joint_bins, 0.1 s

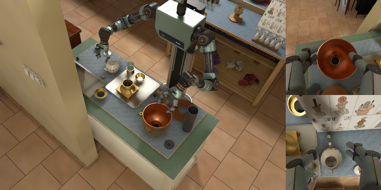R joints 9 48 116 49 -102 110, 474 -396 187, 23 1 -97, -1 -100 -1, 65, tips 0 -42 145, 12 40 146, -12 40 146. L joints 19 32 122 39 -90 96, 578 287 298, 68 -18 -72, -26 -97 -1, 80, tips 0 49 145, 12 -47 147, -12 -48 147. Torso joints 739. Base. Camera 1429 761 1664, -48 -37 -80, -65 76 4

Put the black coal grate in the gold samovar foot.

128 128 129 128 128 129 131 128 128 128 128 128 128 128 128 128 127 130 128 129 129 129 162 128 128 128 128 128 128 128 128 128 128 131 125 128
